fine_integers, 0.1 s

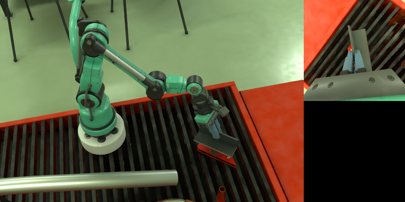R 330 -128 86, 30 -27 -91, -66 -75 0, 5. Camera 106 -731 973, 5 65 -76, 98 -17 -8
32953,-12848,8626,27487,-10427,5813,471

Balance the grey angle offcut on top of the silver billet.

32953,-12843,8630,27476,-10419,5837,2578
